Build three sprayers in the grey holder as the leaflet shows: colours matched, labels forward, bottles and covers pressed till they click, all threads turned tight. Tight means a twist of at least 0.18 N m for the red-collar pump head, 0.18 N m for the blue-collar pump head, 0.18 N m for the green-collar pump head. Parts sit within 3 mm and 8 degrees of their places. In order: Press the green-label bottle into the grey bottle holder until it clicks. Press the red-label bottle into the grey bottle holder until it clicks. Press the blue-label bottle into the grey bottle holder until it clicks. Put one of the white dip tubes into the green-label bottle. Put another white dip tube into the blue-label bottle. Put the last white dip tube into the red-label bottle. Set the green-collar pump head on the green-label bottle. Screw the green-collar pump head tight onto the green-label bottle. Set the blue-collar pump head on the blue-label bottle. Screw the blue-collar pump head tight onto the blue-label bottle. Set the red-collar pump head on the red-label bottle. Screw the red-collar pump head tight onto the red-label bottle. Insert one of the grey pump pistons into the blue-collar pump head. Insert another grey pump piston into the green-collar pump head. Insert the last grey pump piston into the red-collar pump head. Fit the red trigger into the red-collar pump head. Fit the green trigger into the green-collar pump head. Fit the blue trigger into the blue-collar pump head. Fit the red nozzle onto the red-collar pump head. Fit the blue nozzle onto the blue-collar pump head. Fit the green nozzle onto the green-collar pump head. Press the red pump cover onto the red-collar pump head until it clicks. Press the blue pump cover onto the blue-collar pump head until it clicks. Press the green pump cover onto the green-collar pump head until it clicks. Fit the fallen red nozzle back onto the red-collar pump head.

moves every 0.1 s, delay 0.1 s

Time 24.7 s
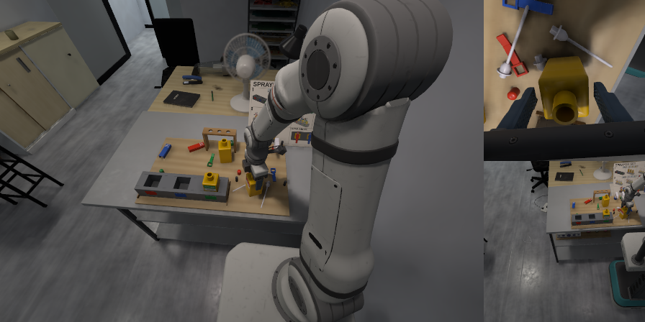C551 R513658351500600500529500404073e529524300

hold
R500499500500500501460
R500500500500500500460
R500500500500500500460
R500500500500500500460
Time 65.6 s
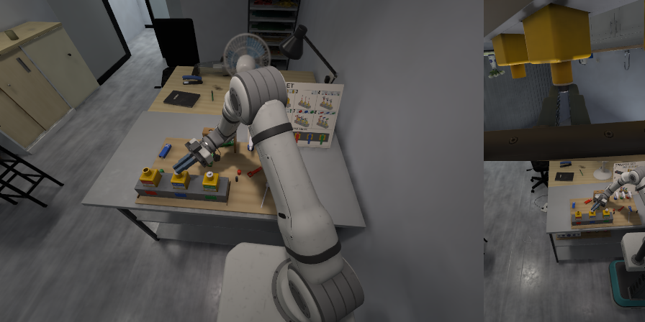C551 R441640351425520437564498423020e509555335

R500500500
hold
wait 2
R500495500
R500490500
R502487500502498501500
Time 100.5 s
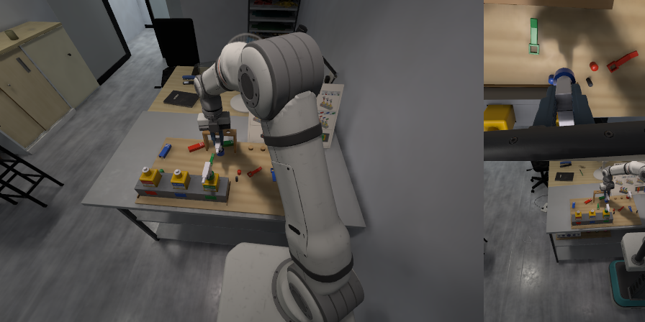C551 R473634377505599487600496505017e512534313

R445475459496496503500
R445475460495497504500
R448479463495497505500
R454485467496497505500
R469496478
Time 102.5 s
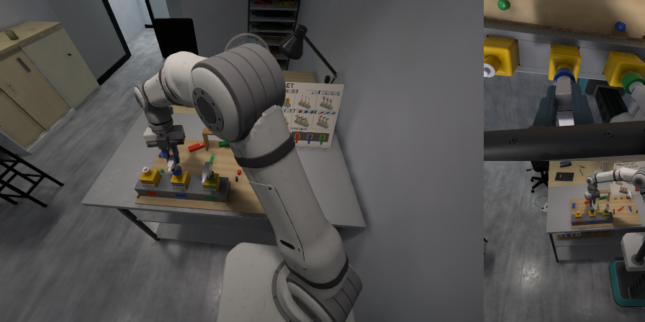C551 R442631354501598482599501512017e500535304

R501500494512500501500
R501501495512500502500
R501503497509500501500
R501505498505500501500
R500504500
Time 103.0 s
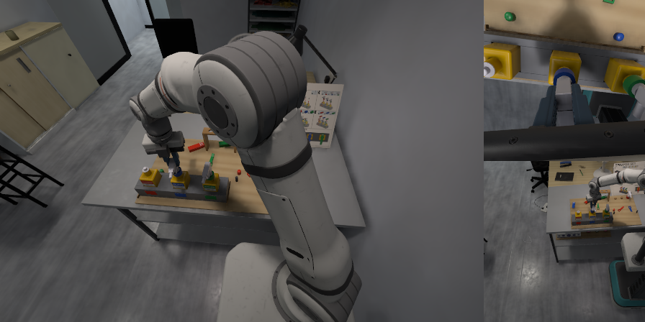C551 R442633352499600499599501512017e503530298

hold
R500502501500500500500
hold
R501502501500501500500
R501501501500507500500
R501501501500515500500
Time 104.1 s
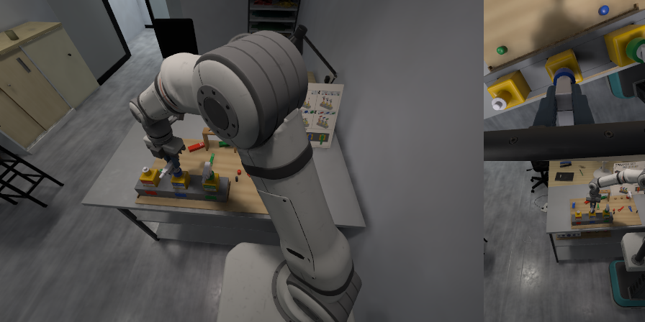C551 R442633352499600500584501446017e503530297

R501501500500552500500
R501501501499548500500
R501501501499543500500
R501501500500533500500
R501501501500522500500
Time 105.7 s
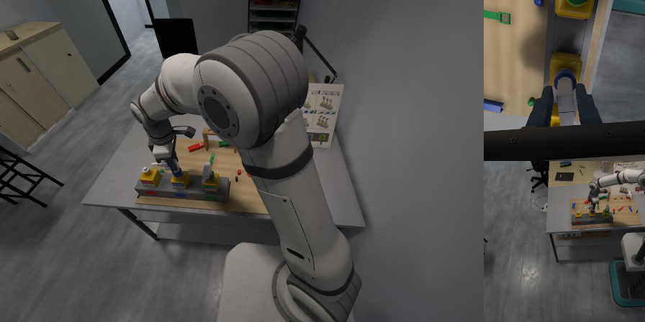C551 R443633352499600500512500401028e503530297

R532489501500498500472
R529490488500494500500
R512496474500489500500
R487500469500485500500
R471500474500485500500
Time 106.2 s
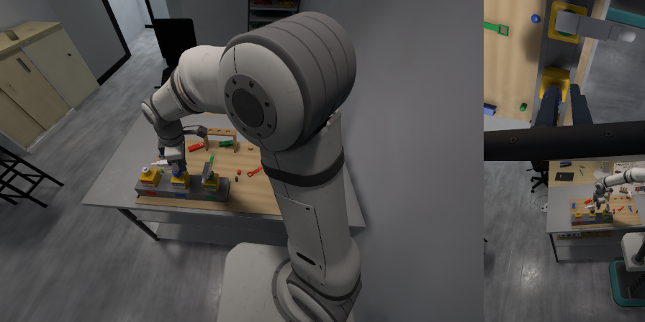C551 R450630345499600500525500403006e510525291

R461500488500485500500
R459500502500485500500
R464500519499485500500
R473500531499485500500
R488501539500485500500
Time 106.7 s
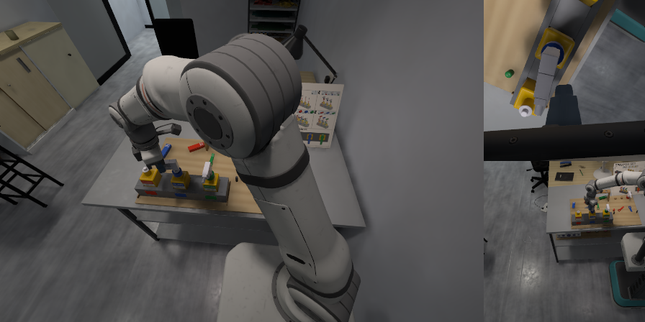C551 R432630348499600499550499413000e498532297

R504501541501486500500
R520500535501486501500
R532500526500485501500
R539500510500485500500
R540500496500485500500
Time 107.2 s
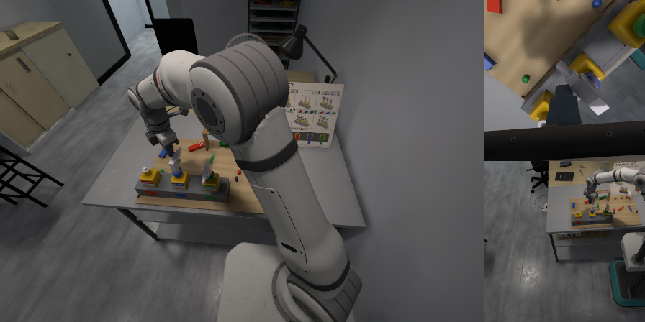C551 R442631363499600499570500429000e502533303

R535500479501485500500
R526500468501485500500
R510500461500485499500
R495500460500485499500
R479500466500486500500
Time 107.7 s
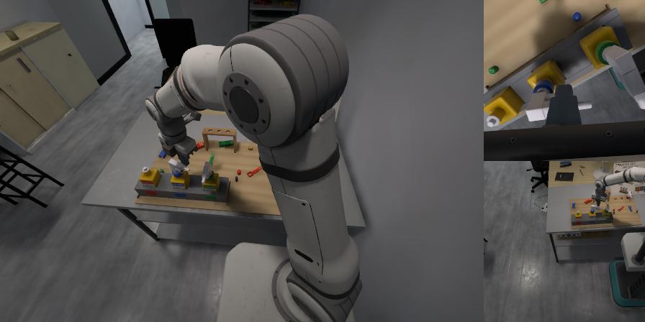C551 R452631348499600500587501450000e510525292

R468500474500486500500
R460500490499485500500
R459501506499485500500
R466501523500485500500
R476500533500485500500
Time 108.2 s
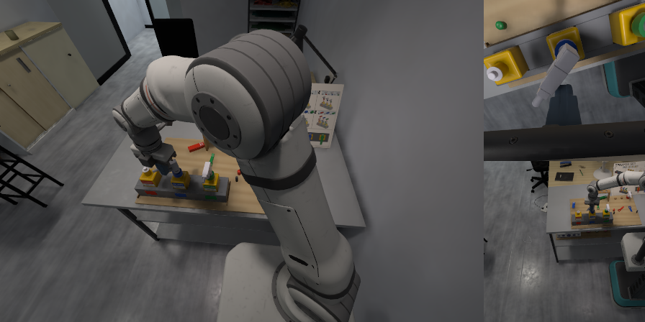C551 R434631345500600500597500474000e500530295

R492500539500486501500
R507501540500486501500
R523501534500485501500
R533500524500485500500
R540500507501485500500
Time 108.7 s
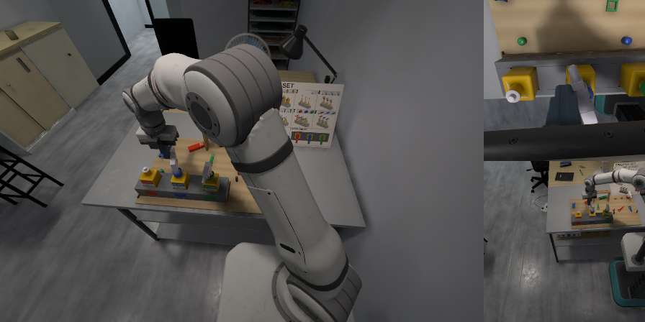C551 R439631362499600499600501500000e500534303

R540500492501485500500
R534500476500485500500
R523500466500485500500
R506500460500485499500
R494498461500486499500
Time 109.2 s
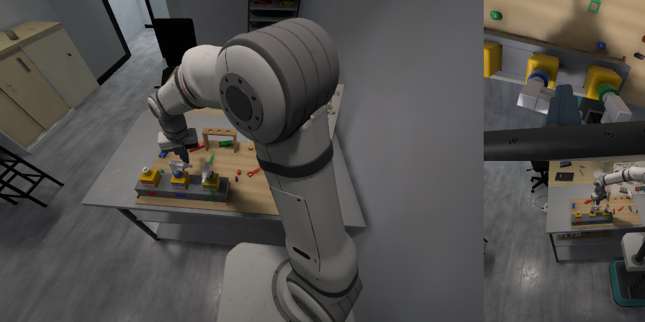C551 R453632351499600500596501526000e509526294

R492491476
R496483494500496500533
R490483510500496500500
R480489518500493500500
R477496519500493500500
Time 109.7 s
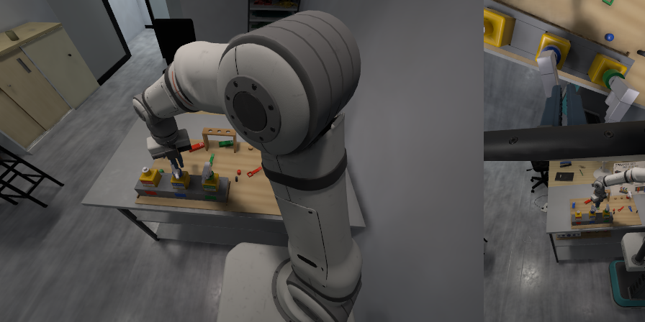C551 R447626348499600500592501538015e509526292

R482499514500494500500
R491499507
hold
hold
R500500500
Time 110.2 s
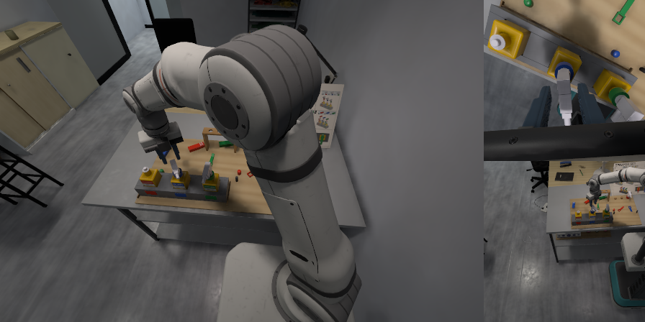C551 R442625352499600500590501543033e505528295

R500502500
R500509500
R500517500
R499521500
R499520500
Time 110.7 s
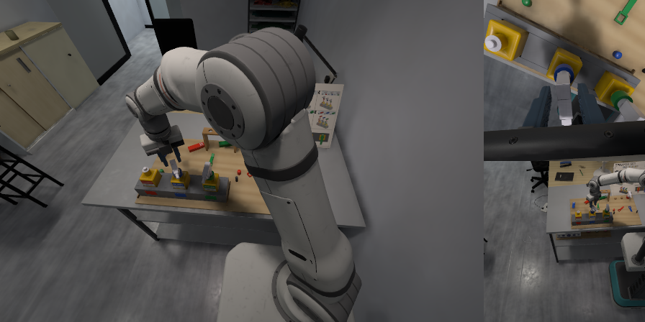C551 R442631352499600500590501543033e503529297

R500512499
hold
hold
R500500500500500500467
hold
hold
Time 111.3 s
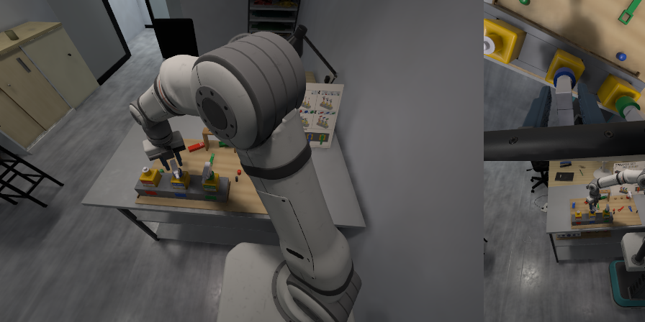C551 R442634352499600500590501543033e502530298

hold
hold
R500499500
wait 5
R500498500
hold
hold
R500498500500509500500
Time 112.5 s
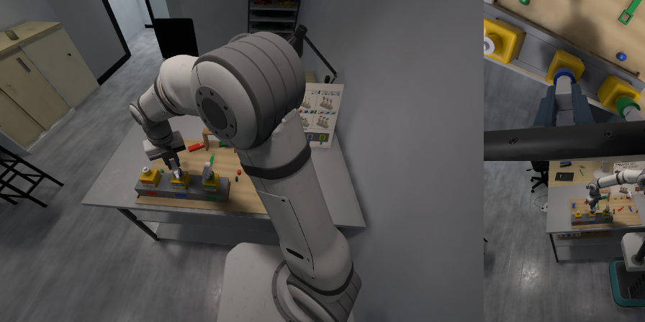C551 R442634352499600500590501543017e502530298

R500499500500518500500
R500499500500526500500
R500499500500530500500
R500499500500527500500
R500499500500521500500
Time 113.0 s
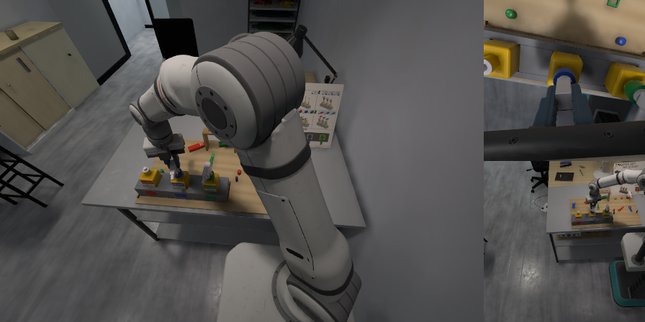C551 R442634352499600500600501507017e502530298

R500499500500514500500
R500499500500509500500
R500499500500506500500
hold
hold
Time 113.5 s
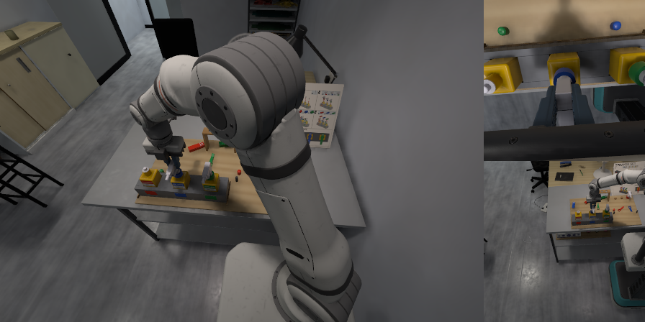C551 R442634352500600500600500490017e502530298

R500499500500502500513
hold
hold
hold
R500500500
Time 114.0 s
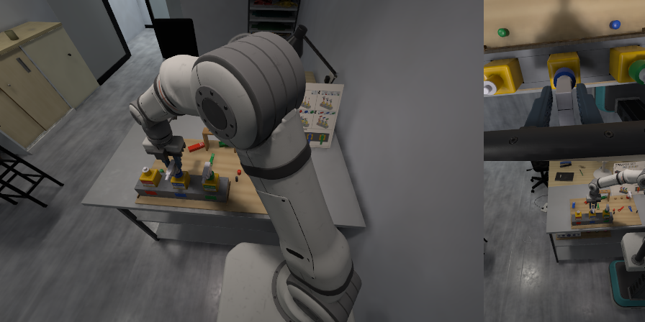C551 R442634352500600500599500488030e502530298

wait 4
R500501500
hold
hold
hold
R500493500
R500487500
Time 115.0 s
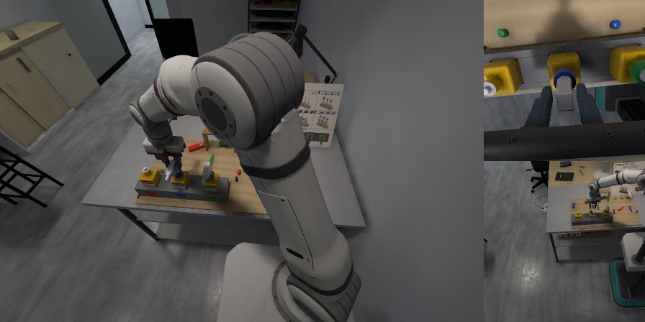C551 R442634352500600500599500488030e502530298

R500484500
R501485500
R503485502
R507484504499500500500
R515488509
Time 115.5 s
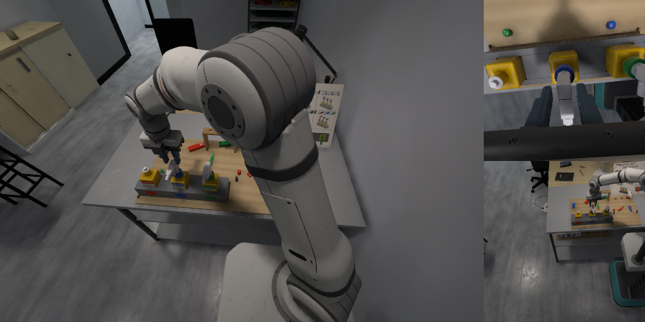C551 R443627353499600500599501488030e505528296

R523493514498500500500
R536499521498500500500
R547504527497500499500
R555510531
R558514534498499499500
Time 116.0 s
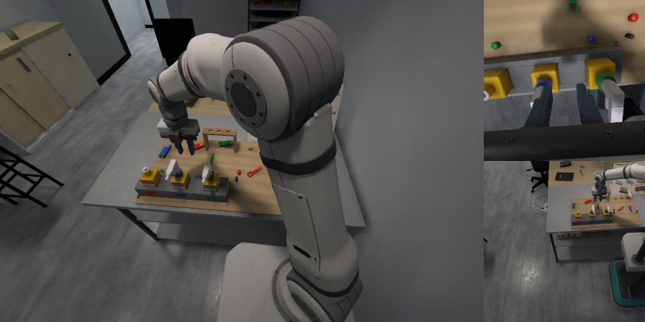C551 R460625362500600496599500488030e513527300

R558517534498499499500
R559518534498499498500
R558519534
R559520533500500498503
R559520533
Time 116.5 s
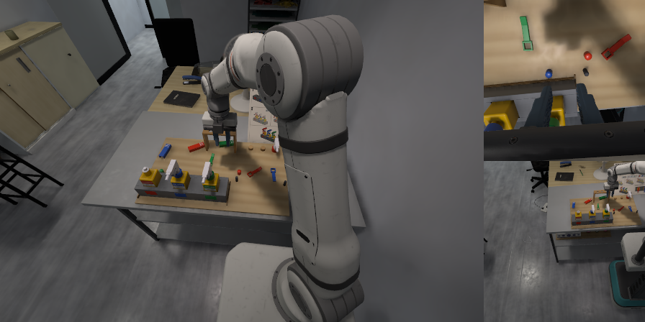C551 R489634379501600493599498490030e522530311

R559519533
R559518532501499500500
R560518532502499500500
R559518533503499501500
R558518532503499501500
